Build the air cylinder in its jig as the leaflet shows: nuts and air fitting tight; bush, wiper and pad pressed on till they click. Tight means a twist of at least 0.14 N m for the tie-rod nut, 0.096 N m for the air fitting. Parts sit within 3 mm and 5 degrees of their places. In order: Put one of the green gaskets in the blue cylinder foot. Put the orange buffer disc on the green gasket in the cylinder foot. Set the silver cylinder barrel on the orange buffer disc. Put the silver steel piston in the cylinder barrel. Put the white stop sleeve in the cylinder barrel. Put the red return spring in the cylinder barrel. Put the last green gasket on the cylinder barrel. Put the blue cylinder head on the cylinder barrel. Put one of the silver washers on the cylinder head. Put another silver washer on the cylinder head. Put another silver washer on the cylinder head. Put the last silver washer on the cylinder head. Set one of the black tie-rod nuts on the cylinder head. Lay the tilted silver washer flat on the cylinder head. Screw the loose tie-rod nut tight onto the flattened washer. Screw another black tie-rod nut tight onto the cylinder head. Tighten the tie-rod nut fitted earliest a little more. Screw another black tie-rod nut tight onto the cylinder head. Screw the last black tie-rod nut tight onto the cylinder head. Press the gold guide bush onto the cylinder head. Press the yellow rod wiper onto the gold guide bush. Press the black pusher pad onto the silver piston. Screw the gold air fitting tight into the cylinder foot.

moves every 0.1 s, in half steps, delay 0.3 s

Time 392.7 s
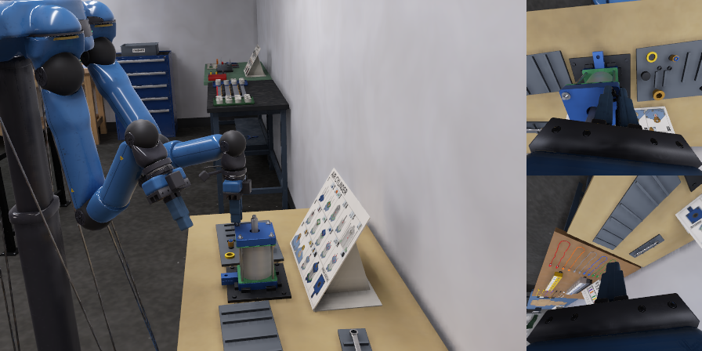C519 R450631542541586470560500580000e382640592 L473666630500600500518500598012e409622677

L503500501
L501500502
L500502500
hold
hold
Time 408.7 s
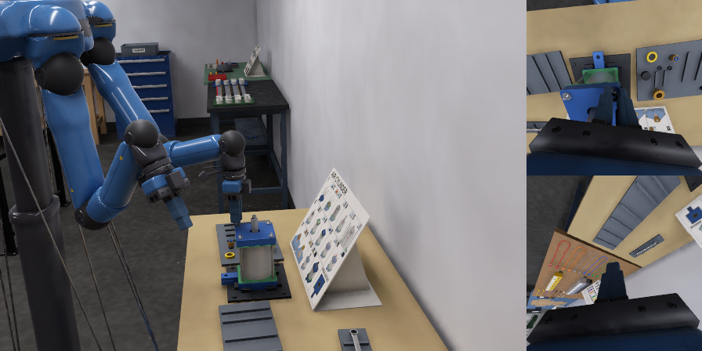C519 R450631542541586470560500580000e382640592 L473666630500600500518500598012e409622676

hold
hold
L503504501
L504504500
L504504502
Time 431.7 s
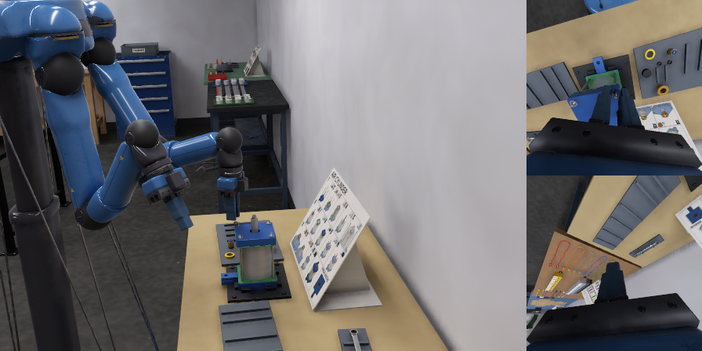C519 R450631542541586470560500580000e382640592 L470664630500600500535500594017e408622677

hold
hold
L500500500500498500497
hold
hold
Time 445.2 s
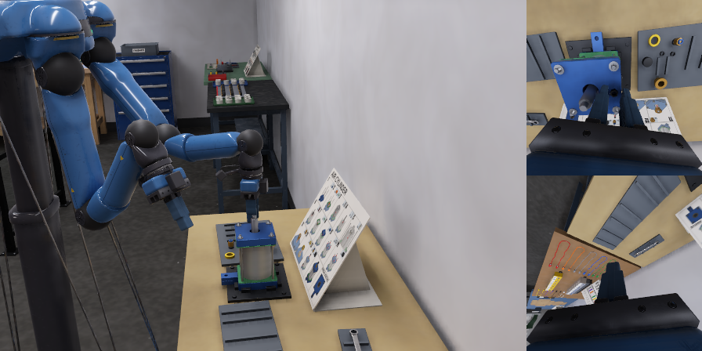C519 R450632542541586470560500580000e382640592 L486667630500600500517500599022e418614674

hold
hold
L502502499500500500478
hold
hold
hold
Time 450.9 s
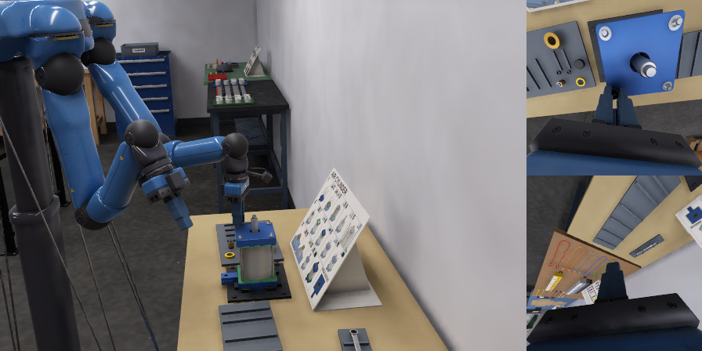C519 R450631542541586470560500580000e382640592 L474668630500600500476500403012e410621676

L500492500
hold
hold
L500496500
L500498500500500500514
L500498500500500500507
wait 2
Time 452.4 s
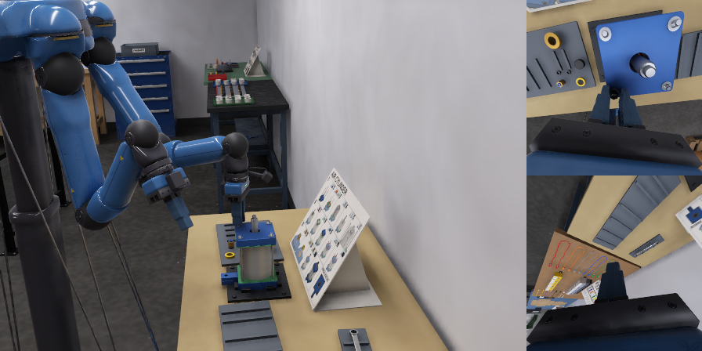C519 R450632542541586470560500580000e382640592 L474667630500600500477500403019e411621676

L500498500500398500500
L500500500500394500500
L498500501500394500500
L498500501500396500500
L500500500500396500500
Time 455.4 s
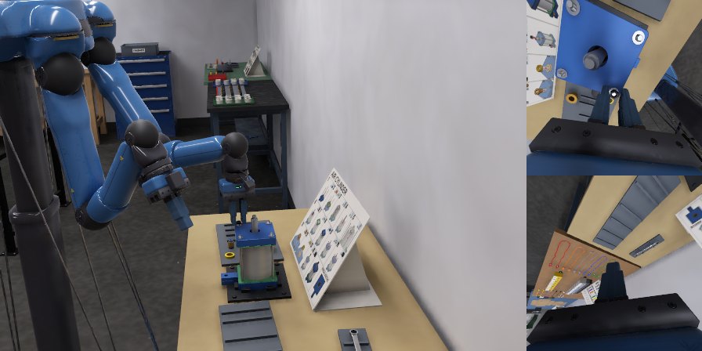C519 R450632542541586470560500580000e382640592 L474667630500600500404500472019e410621676

hold
L498500501
hold
hold
L498500501500508500496
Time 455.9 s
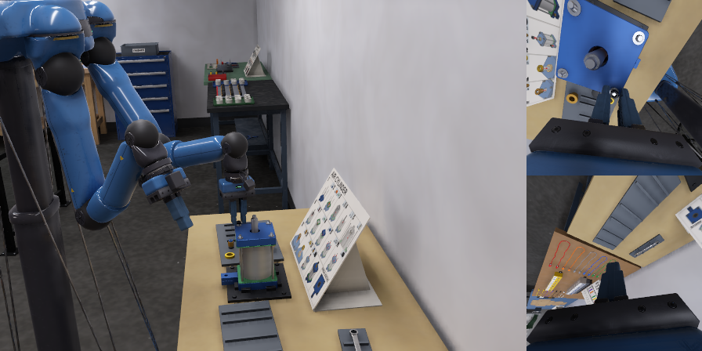C519 R450631542541586470560500580000e382640592 L474667630500600500404500472013e410621676

L498500501500544500500
L498500501501584502500
L498500501500602500500
L498500501500604500500
L500500500500604500500
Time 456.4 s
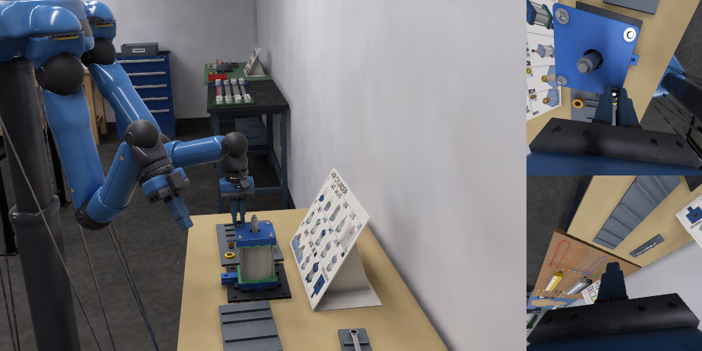C519 R450632542541586470560500580000e382640592 L474667630500600500400500506012e410621676

L500500500500606500500
L500500500500606500500
L500500500500606500500
L500500500500606500500
L500500500500604500500
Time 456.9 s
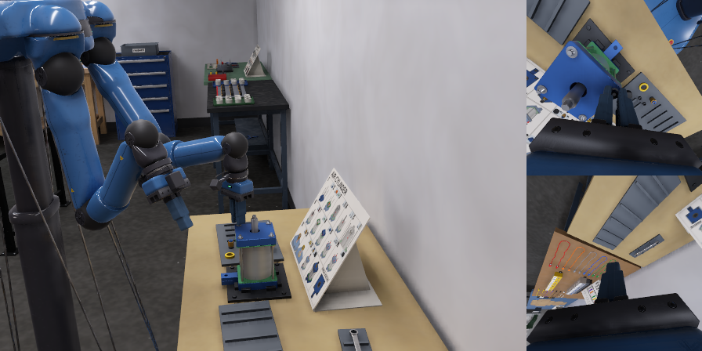C519 R450631542541586470560500580000e382640592 L474667630500600500443500582012e410621676

L500500500500604500500
L500500500499606498500
L500500500499606498500
L500500500500606500500
L500500500500604500500
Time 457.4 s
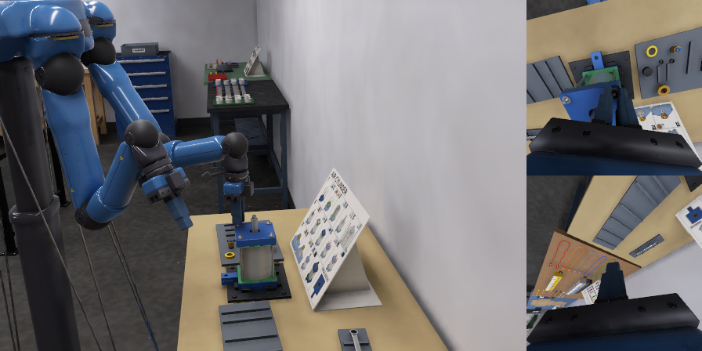C519 R450631542541586470560500580000e382640592 L474667630500600500538500592012e410621676

L500500500500604500500
L500500500500606500500
L500500500500606500500
L500500500500606500500
L500500500500606500500
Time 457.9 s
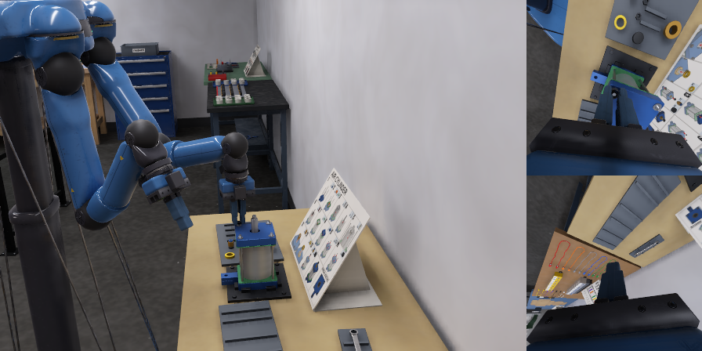C519 R450631542541586470560500580000e382640592 L474667630500600500598500517012e410621676

L500500500500606500500
L500500500500604500500
L500500500500604500500
L500500500500606500500
L498500501500606500500
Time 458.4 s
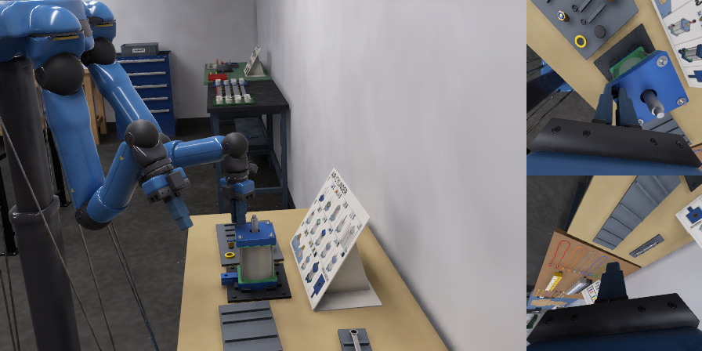C519 R450631542541586470560500580000e382640592 L474667630500600500567500426012e410621676

L498500501500598500514
L498500501500560500507
L498500501500520500500
L500500500
hold
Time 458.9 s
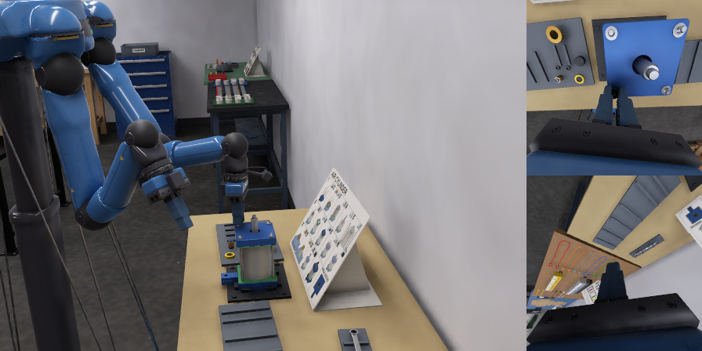C519 R450632542541586470560500580000e382640592 L474667630500600500478500403021e410621676

L500500500500500500500
L500500500500494500500
L500500500500456500500
L500498500500414500500
L500498500500398500500
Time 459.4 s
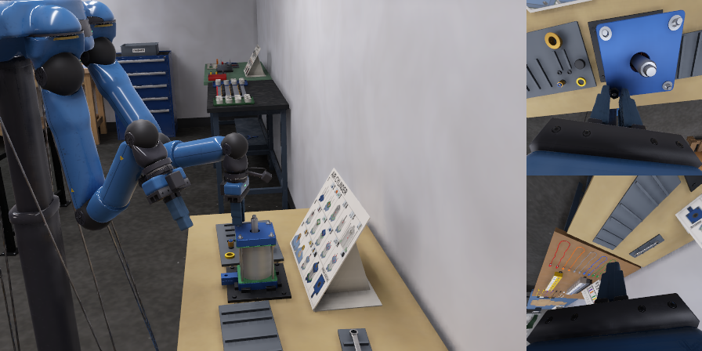C519 R450631542541586470560500580000e382640592 L474668630500600500477500403019e410621676

L498500501500396500500
L498500501500394500500
L500500500500394500500
L500498500500394500500
L500498500500394500500
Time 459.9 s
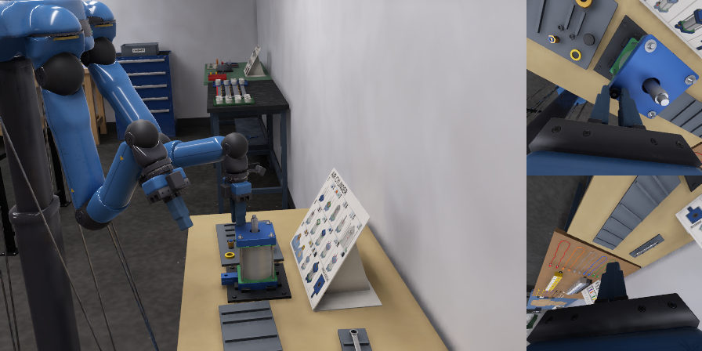C519 R450631542541586470560500580000e382640592 L474668630500600500556500417019e410621676

L500500500500396500500
L500500500500396500500
L498500501500394500500
L498500501500394500500
L499500498500394500500
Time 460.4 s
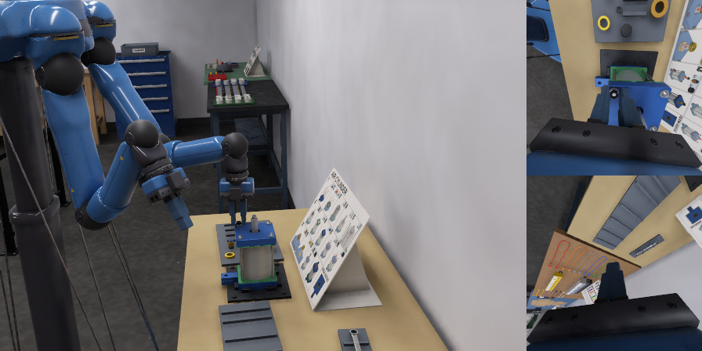C519 R450631542541586470560500580000e382640592 L474667630500600500599500513019e410621676

L499498498500396500500
L500498500500396500500
L500500500500394500500
L500500500500394500500
L500500500500394500500
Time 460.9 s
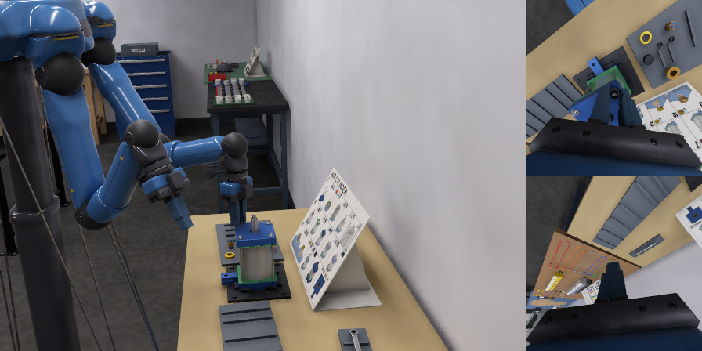C519 R450631542541586470560500580000e382640592 L474667630500600500551500586019e410621676

L500498500500394500500
L500498500500394500500
L498500501500396500500
L498500501500396500500
L500500500500394500500
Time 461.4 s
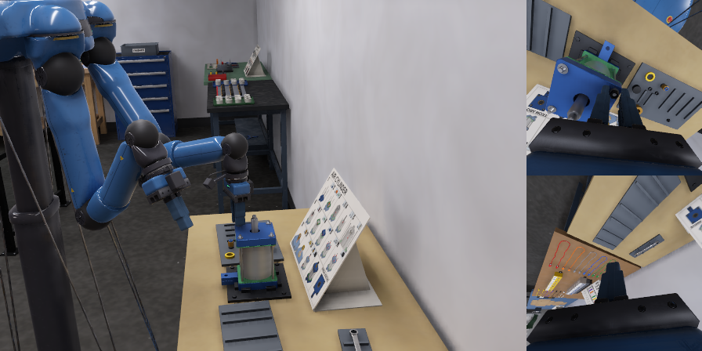C519 R450631542541586470560500580000e382640592 L474667630500600500454500589019e410621676

L500498500499394498500
L500500500499394498500
L500500500500402500500
L500500500500440500500
L500498500500480500500
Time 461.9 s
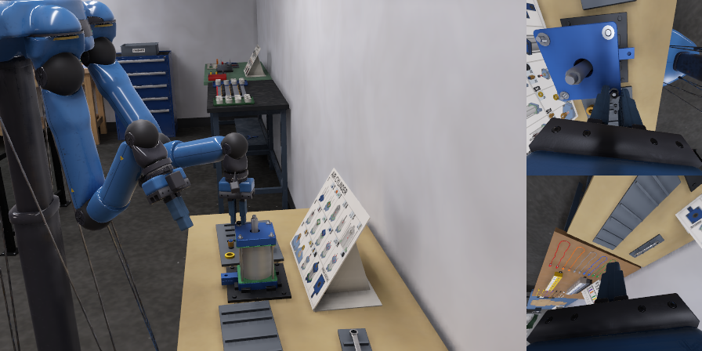C519 R450632542541586470560500580000e382640592 L474667630500600500400500499019e410621676

hold
hold
L498500501500500500489
hold
hold
hold
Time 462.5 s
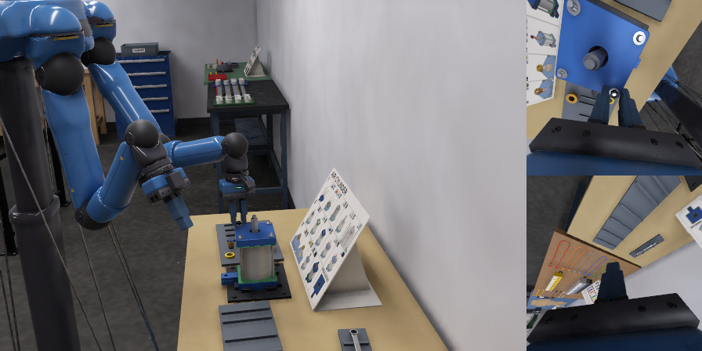C519 R450632542541586470560500580000e382640592 L474667630500600500404500472019e410621676

hold
hold
L500500500500508500500
L500500500500546500500
L500500500500584500500
L500500500500602500500
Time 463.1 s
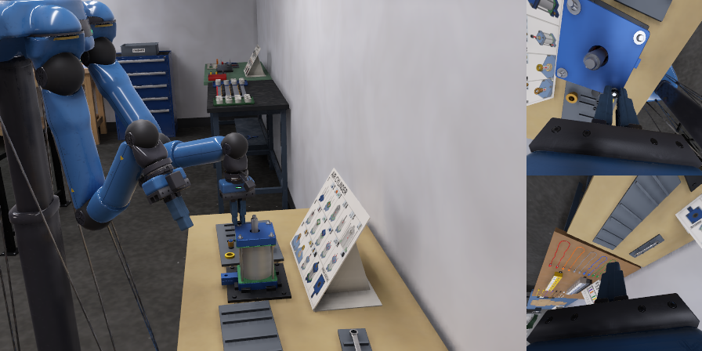C519 R450632542541586470560500580000e382640592 L474667630500600500404500473012e410621676

L500500500500606500500
L500500500500606500500
L500500500500604500500
L500500500500604500500
L498500501500606500500
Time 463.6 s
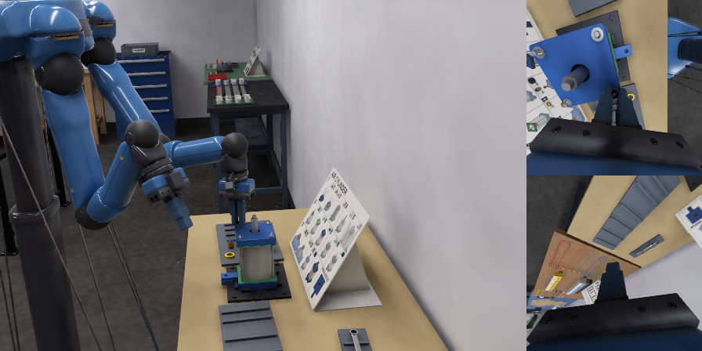C519 R450631542541586470560500580000e382640592 L474667630500600500415500553012e410621676

L498500501500606500500
L498500501500606500500
L498500501500606500500
L498500501501604502500
L498500501501604502500
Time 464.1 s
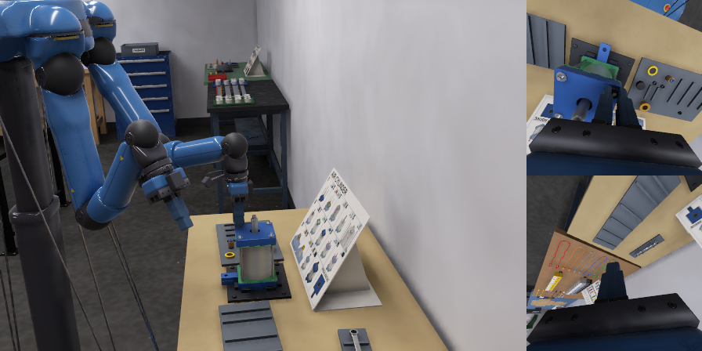C519 R450632542541586470560500580000e382640592 L474668630500600500499500600012e410621676

L498500501500606500500
L498500501500606500500
L498500501500606500500
L498500501500606500500
L498500501500604500500
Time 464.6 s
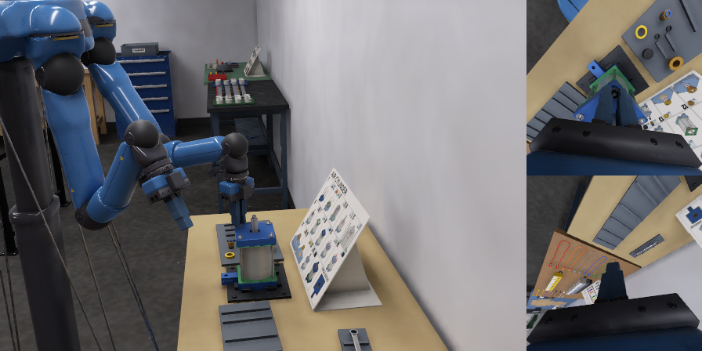C519 R450632542541586470560500580000e382640592 L474668630500600500578500562012e410621676

L500500500500604500500
L500500500500606500500
L500500500500606500500
L500500500500606500500
L500500500499606498500
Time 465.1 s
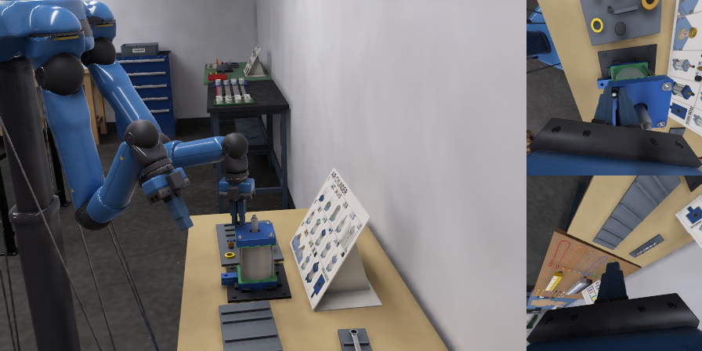C519 R450632542541586470560500580000e382640592 L474668630500600500595500468012e410621676

L500500500499604498500
L500500500500604500500
L500500500500598500515
L500500500500562500507
hold
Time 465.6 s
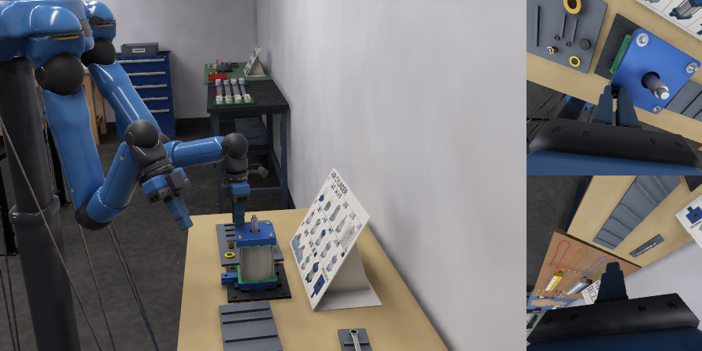C519 R450631542541586470560500580000e382640592 L474668630500600500513500401012e410621676

hold
hold
hold
hold
hold
L500500500500494500500
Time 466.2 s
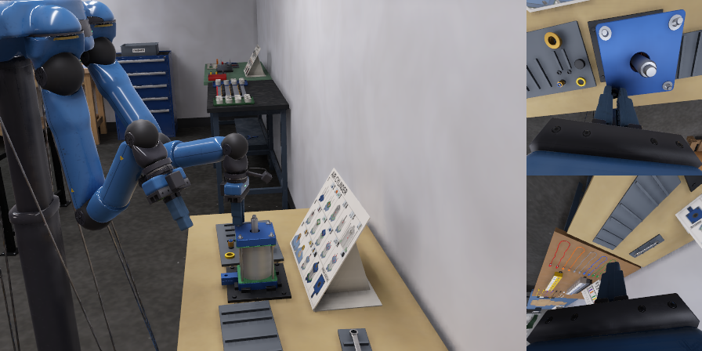C519 R450631542541586470560500580000e382640592 L474668630500600500476500403012e410621676

L500500500500456500500
L498500501500416500500
L498498501500398500500
L500498500500394500500
L500500500500394500500
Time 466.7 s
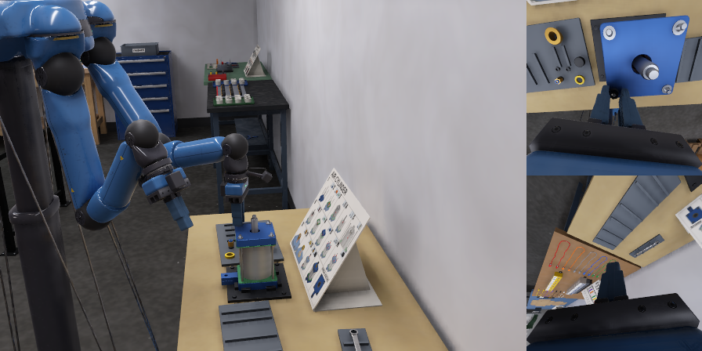C519 R450632542541586470560500580000e382640592 L474668630500600500499500400019e410621676

L500500500500394500500
L500500500500396500500
L500500500500396500500
L498500501500394500500
L498498501500394500500
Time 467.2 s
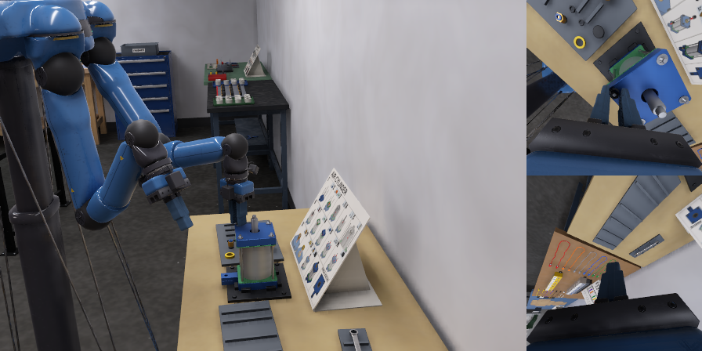C519 R450631542541586470560500580000e382640592 L474668630500600500584500446019e410621676

L500498500500394500500
L500500500500394500500
L500500500500396500500
L500500500500396500500
L500500500500394500500
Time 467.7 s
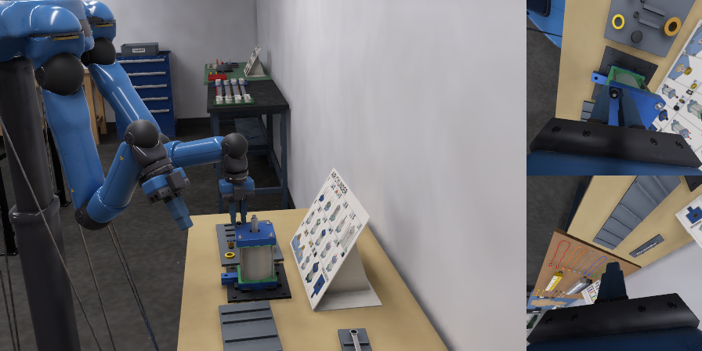C519 R450631542541586470560500580000e382640592 L474668630500600500591500542019e410621676

L500500500500394500500
L500498500500394500500
L498498501498394501500
L498500501498396501500
L500500500500396500500
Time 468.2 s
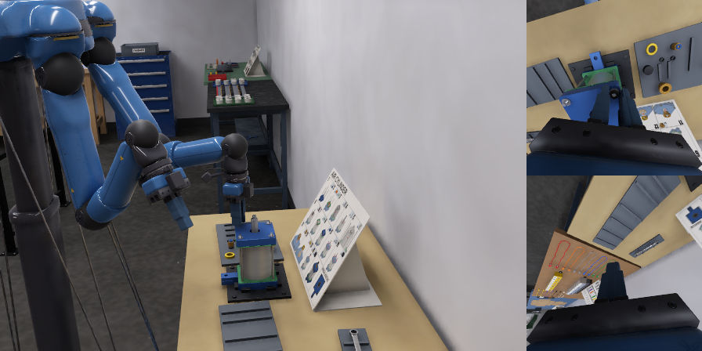C519 R450631542541586470560500580000e382640592 L474668630500600500513500599019e410621676

L500498500500394500500
L500498500500394500500
L500500500500396500500
L500500500500394500500
L500500500500394500500
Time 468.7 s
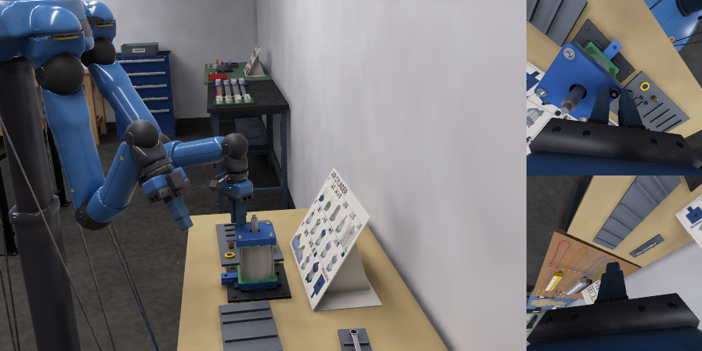C519 R450631542541586470560500580000e382640592 L474668630500600500423500564019e410621676

L500500500500402500500
L498500501500440500500
L498498501500480500500
hold
hold
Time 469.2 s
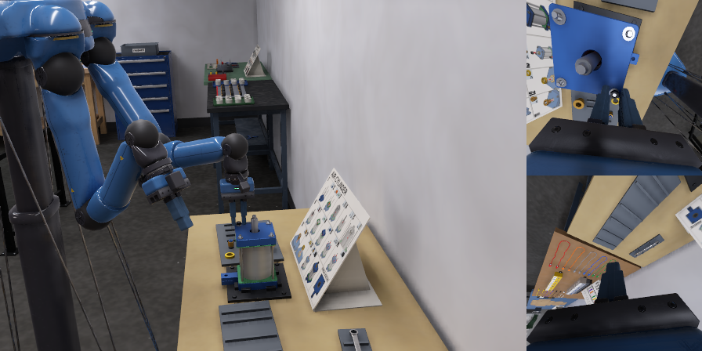C519 R450631542541586470560500580000e382640592 L474668630500600500403500476019e410621676

L500500500500500500489
hold
hold
hold
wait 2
L500500500500508500500
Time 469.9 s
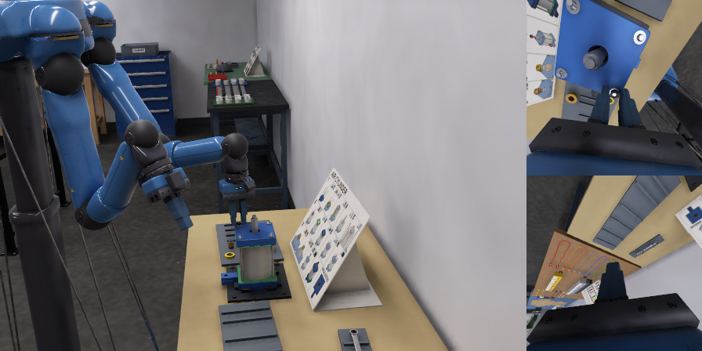C519 R450631542541586470560500580000e382640592 L474668630500600500404500472019e410621676

L500500500500544500500
L500500500500584500500
L500500500500602500500
L500500500500606500500
L499500498500606500500
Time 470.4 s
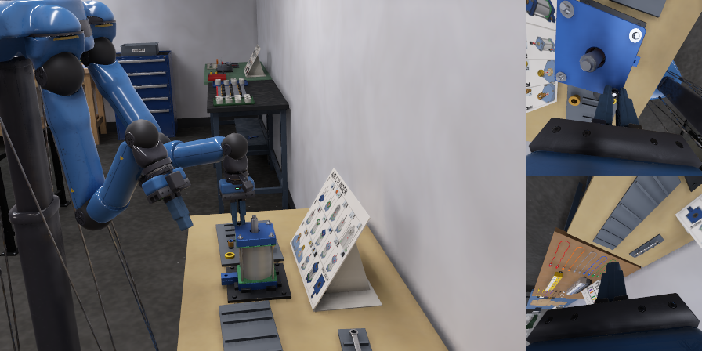C519 R450631542541586470560500580000e382640592 L474668630500600500400500495012e410621676

L499500498500604500500
L499500498500606500500
L498500501500606500500
L498500501500606500500
L498500501500604500500
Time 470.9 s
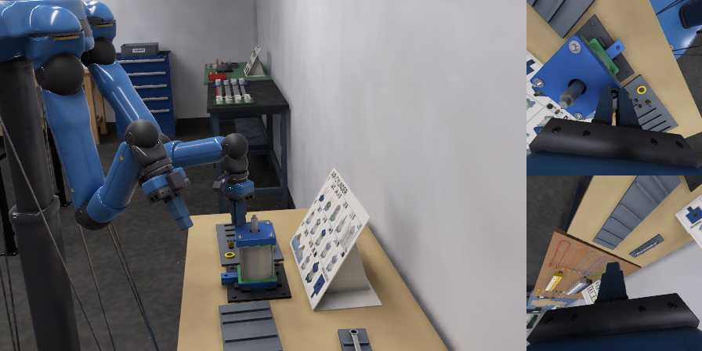C519 R450631542541586470560500580000e382640592 L474668630500600500442500582012e410621676

L498500501500606500500
L498500501500606500500
L498500501500606500500
L498500501500606500500
L498500501501604502500
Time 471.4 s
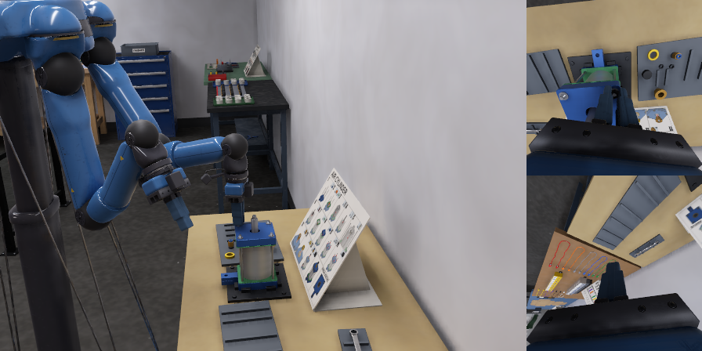C519 R450632542541586470560500580000e382640592 L474668630500600500538500592012e410621676

L498500501501604502500
L498500501500606500500
L498500501500606500500
L498500501500606500500
L498500501500606500500
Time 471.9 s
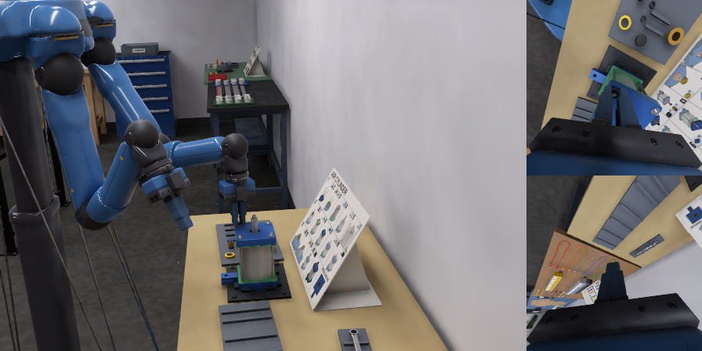C519 R450632542541586470560500580000e382640592 L474668630500600500599500517012e410621676

L500500500500604500500
L500500500500604500500
L500500500500606500500
L500500500500606500500
L500500500500606500500
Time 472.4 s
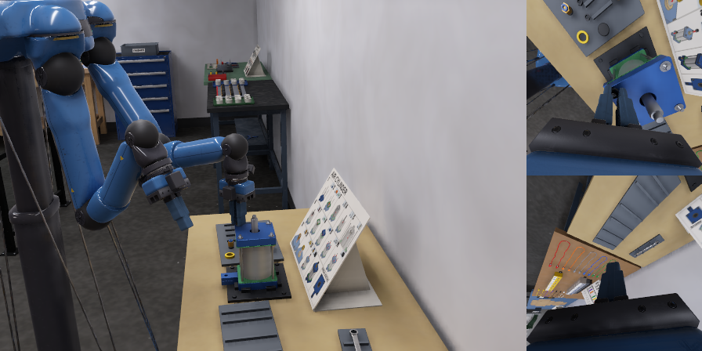C519 R450632542541586470560500580000e382640592 L474668630500600500574500433012e410621676

L500500500500598500514
L500500500499560498507
hold
L500500500500504500500
L500500500500494500500
